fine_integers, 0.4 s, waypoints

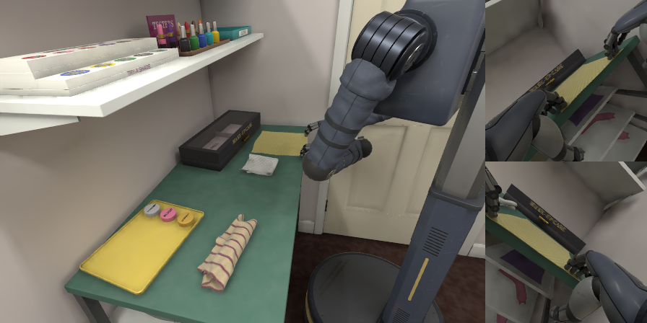R 490 -252 447, 50 30 -81, 70 42 58, 72, tips 15 4 124, 21 90 125, 4 91 125, -12 90 122, -28 92 108. L 376 -67 448, 49 5 -87, -86 -9 -50, 82, tips 15 1 124, 21 -96 125, 4 -97 125, -13 -95 122, -27 -92 108. Base. Camera -128 812 1021, 64 -59 -50, -70 -71 -6
49022,-25244,44707,13463,23816,7599,7168,1476,413,12434,2117,9013,12483,361,9147,12541,-1215,8954,12199,-2805,9153,10845,37585,-6720,44828,-20159,18174,-4847,8216,1481,100,12435,2066,-9581,12516,403,-9651,12505,-1275,-9477,12199,-2712,-9227,10802,0,0,0

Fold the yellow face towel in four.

48927,-25267,44945,13493,23900,7516,6206,1476,913,12435,2129,8376,12560,388,8944,12500,-1215,8554,12199,-2705,8653,10945,37405,-6727,44997,-20214,18251,-4726,7144,1481,-450,12435,2090,-9267,12530,402,-9340,12517,-1275,-8877,12199,-2714,-8888,10898,-3,0,-3
